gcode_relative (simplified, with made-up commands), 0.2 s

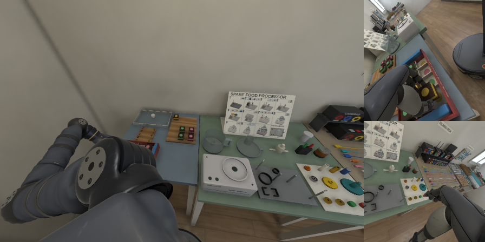R 541 -155 352, 0 0 -100, 100 0 0, 96, tips 15 -12 123, 21 106 124, 4 106 125, -13 107 122, -28 104 102. L 15 593 80, 0 0 -100, -73 69 0, 20, tips 15 -23 124, 15 -71 125, 7 -44 69, -10 -41 61, -21 -40 55. Base. Head 54 41. Camera 99 68 660, 44 61 -66, 81 -59 0

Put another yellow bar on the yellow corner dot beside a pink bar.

T2 G91 G1 X0.3 Y-0.1 Z-13.3 A0.0 B0.0 C0.0 S5.1
